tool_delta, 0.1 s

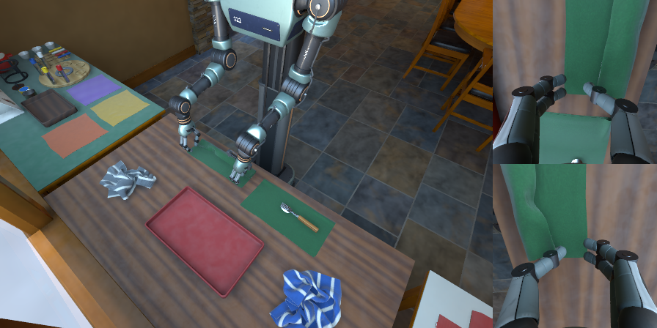R -270 901 826, 8 99 -11, -62 -4 -78, 26, tips 0 -22 146, 12 21 147, -12 21 147. L -31 901 637, -15 99 6, 62 5 78, 25, tips 0 22 146, 12 -21 147, -12 -21 147. Base. Camera 1724, 0 78 62, 100 0 0

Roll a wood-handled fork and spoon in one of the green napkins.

R499501501499499500500t500501500i500500500m500500500 L499498501500499500499t500500500i500501500m500500500
